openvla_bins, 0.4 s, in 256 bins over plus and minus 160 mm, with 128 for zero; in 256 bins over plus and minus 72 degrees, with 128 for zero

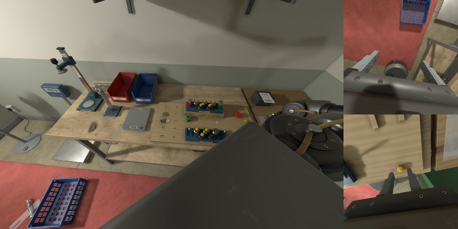R 511 162 691, 1 63 78, 100 7 -7, 34. L -862 409 305, -1 62 78, 9 -78 62, 110. Base. Head -32 52. Camera 703, -1 -63 -78

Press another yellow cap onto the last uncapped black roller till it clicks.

128 141 144 128 128 128 78 128 128 128 128 128 128 255 128 128 128 128 128
